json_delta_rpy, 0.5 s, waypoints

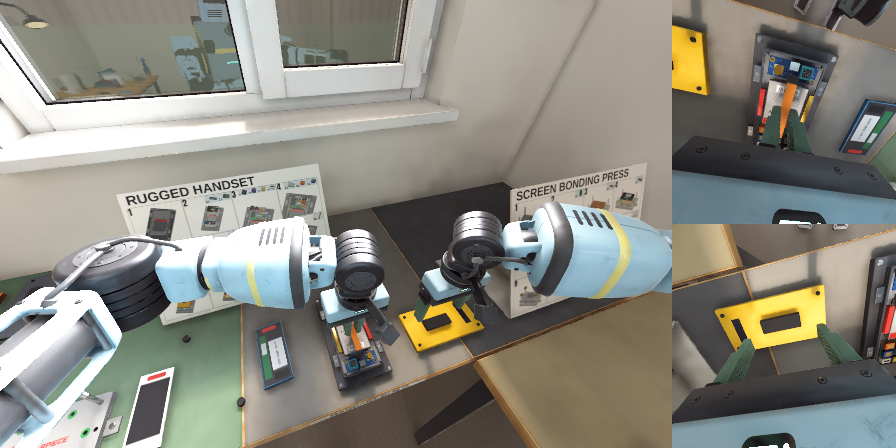R 445 -239 62, 0 0 -100, -25 97 0, 88. L 416 -49 57, 0 -1 -100, -25 97 -1, 11. Base. Head -3 41. Camera 190 -4 537, 75 -4 -66, -5 -100 0

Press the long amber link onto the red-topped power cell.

{"right": {"position": {"x": 0.0, "y": 0.0, "z": -0.1}}, "left": {"position": {"x": -0.1, "y": 0.4, "z": -7.4}, "rotation": {"roll": 0.4, "pitch": -0.1, "yaw": 0.1}, "grip": 0.00}, "base": {"forward": 0.1, "left": 0.0, "turn_left": 0.0}}
